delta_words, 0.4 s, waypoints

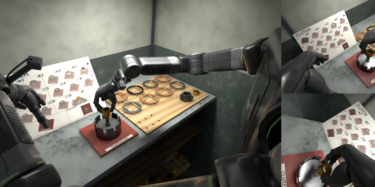R -138 456 608, 0 100 0, -100 0 7, 25, tips 15 27 124, 25 67 125, 6 67 125, -11 43 56, -22 42 51. L -290 335 422, 29 94 18, 52 0 -86, 96, tips 15 12 123, 21 -106 124, 4 -106 125, -13 -107 122, -28 -104 102. Base. Camera 1349, 1 52 85, 100 -2 0

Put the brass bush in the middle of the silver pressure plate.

R down 20 close 14t502521494i498490497m500490497r500500500l500500500 L away 1 ccw 1 B500500500
